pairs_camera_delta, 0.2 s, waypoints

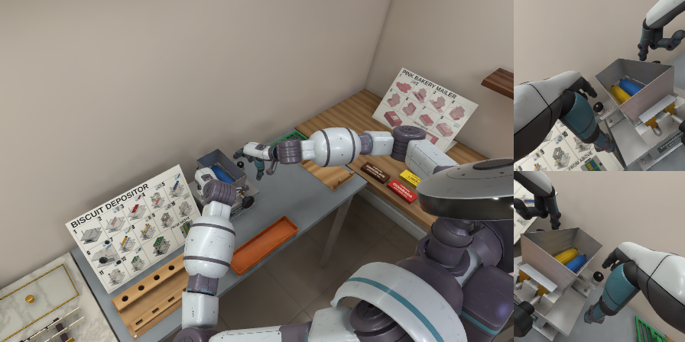R -38 -18 1428, -26 52 81, -73 -66 18, 76, tips 21 -6 153, 21 127 153, 8 55 93. L -195 76 1328, -19 47 86, 47 81 -34, 76, tips 21 6 153, 22 -125 153, 9 -54 93. Base. Camera 2052, 4 -68 -73

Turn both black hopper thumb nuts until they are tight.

R: position x=-1 y=+0 z=-2 rotation rx=+0.2 ry=+0.0 rz=+0.1 grip=-2 thumb thumb_x=+0 thumb_y=+0 thumb_z=+0 index index_x=+0 index_y=-4 index_z=+1 middle middle_x=+0 middle_y=+0 middle_z=+0 | L: position x=-1 y=+1 z=-1 grip=-1 thumb thumb_x=+0 thumb_y=+0 thumb_z=+0 index index_x=+0 index_y=+2 index_z=+1 middle middle_x=+0 middle_y=+0 middle_z=+0
